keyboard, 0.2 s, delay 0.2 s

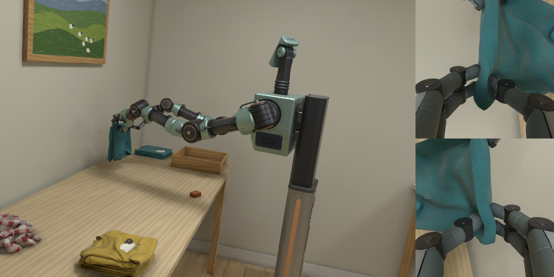R -384 384 2077, -85 53 -3, -52 -82 22, 4, tips 0 -10 144, 12 12 146, -12 12 146. L -425 382 1978, -57 53 63, 52 82 -22, 5, tips 0 10 144, 12 -11 147, -12 -12 147. Base. Camera 646, 2 19 98, 99 -12 0

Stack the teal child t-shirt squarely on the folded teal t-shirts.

R> x4 L> x5 B 11 -60 1.4
